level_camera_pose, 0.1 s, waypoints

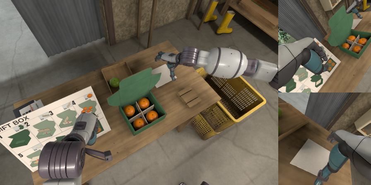R 206 832 639, 1 100 0, -51 1 86, 119, tips 21 -33 140, 30 148 141, 6 148 143. L -148 636 167, 0 100 1, 11 1 -99, 14, tips 22 -41 153, 30 -75 154, 6 -75 155. Base. Camera 910, 4 87 49, 100 -5 0
R551708410501600500449501586119t500500500i500500500m500500500 L463659292500600501511501401014t500500500i500500500m500500500 B500500500

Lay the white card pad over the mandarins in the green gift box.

R550715410501600500449500586119t500501501i500497502m500498501 L463659292500600501511501401015i501500499m500500501 B500500499
